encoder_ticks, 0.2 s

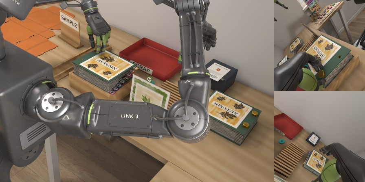R joints 117 69 -75 102 88 -96 33, 448 -355 1105, 0 1 -100, 100 -1 0, 96, tips 15 -12 123, 21 106 124, 4 106 125, -13 107 122, -28 104 102. L joints 92 31 -84 75 122 -79 -62, 506 77 915, 1 -1 -100, 27 96 0, 27, tips 15 -26 124, 24 -68 125, 6 -68 125, -10 -40 66, -21 -39 59. Torso joints 301. Base. Camera -381 -715 1632, 66 43 -62, 59 -80 7
3376,2837,1195,3211,3045,958,2426,96,15,-12,123,21,106,124,4,106,125,-13,107,122,-28,104,102,3096,2397,1097,2898,3439,1147,1339,27,15,-26,124,24,-68,125,6,-68,125,-10,-40,66,-21,-39,59,301,0,0,2048

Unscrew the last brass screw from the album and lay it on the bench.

3378,2836,1196,3209,3046,955,2425,96,15,-12,123,21,106,124,4,106,125,-13,107,122,-28,104,102,3105,2295,1089,2738,3485,965,1071,27,15,-26,124,24,-67,125,6,-68,125,-10,-41,65,-21,-39,59,299,0,0,2048
